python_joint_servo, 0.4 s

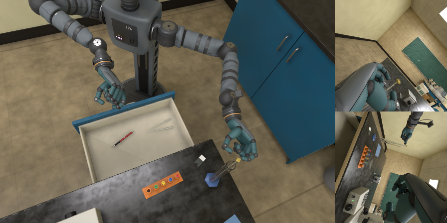R joints 125 13 -106 104 -140 39 -159, 504 140 432, 92 6 -39, -3 100 7, 17, tips 17 24 106, 17 70 107, 6 43 74, -10 40 66, -21 39 60. L joints 90 99 -84 90 23 -24 155, 494 601 442, 99 -10 -8, -10 -99 1, 18, tips 17 -24 107, 17 -70 108, 6 -43 74, -10 -40 66, -21 -39 60. Torso joints 570. Camera 784 429 1127, -45 -12 -88, -39 92 8
right.servo_j([2.187, 0.219, -1.852, 1.817, -2.442, 0.682, -2.781])
right.gripper.move(0.017)
right.move_thumb(0.017, 0.024, 0.106)
right.move_index(0.017, 0.070, 0.107)
right.move_middle(0.006, 0.043, 0.074)
right.move_ring(-0.010, 0.040, 0.066)
right.move_little(-0.021, 0.039, 0.060)
left.servo_j([1.567, 1.722, -1.465, 1.564, 0.398, -0.419, 2.699])
left.gripper.move(0.018)
left.move_thumb(0.017, -0.024, 0.107)
left.move_index(0.017, -0.070, 0.108)
left.move_middle(0.006, -0.043, 0.074)
left.move_ring(-0.010, -0.040, 0.066)
left.move_little(-0.021, -0.039, 0.060)
torso.move(0.570)

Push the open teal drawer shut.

right.servo_j([2.182, 0.220, -1.851, 1.816, -2.444, 0.683, -2.783])
right.move_index(0.017, 0.071, 0.107)
right.move_middle(0.007, 0.043, 0.074)
right.move_little(-0.021, 0.039, 0.059)
left.servo_j([1.644, 1.995, -1.510, 1.852, 0.446, -0.442, 2.652])
left.move_thumb(0.017, -0.023, 0.106)
left.move_middle(0.007, -0.043, 0.074)
left.move_ring(-0.010, -0.041, 0.065)
